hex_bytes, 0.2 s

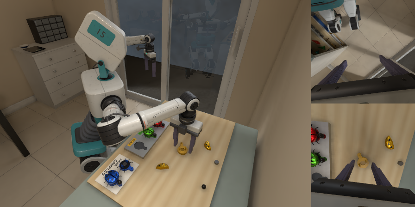R 124 628 532, 0 100 0, 84 0 -55, 66. L -47 583 1255, 0 100 0, -42 0 91, 128. Base. Camera 672, 0 58 81, 100 1 0

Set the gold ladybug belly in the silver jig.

7FF7FC88D800800800CC2800800800800800800000800800800
